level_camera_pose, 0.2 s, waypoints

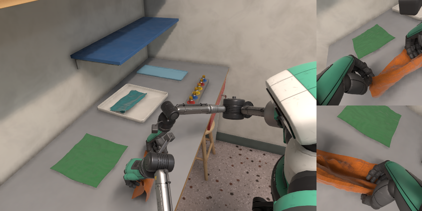R -28 715 671, 24 92 -30, -84 35 41, 36, tips 15 21 124, 21 73 125, 4 73 125, -13 72 122, -28 76 110. L -85 650 511, 10 98 19, 89 0 -46, 0, tips 15 -52 119, 22 -59 125, 4 -56 125, -12 -52 122, -28 -54 109. Base. Camera 760, -3 56 83, 100 5 0
R493679418524592470416535541036t500500500i500500500m500500500r500500500l500500500 L479663378510598519589500454000t500500500i500500500m500500500r500500500l500500500 B500500500

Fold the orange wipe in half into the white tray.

R494678417531589467419543540027t500505500i500495500m500494500r500491500l500495500 L479663378510597520589500454000t508467474i497528486m501514493l500499500
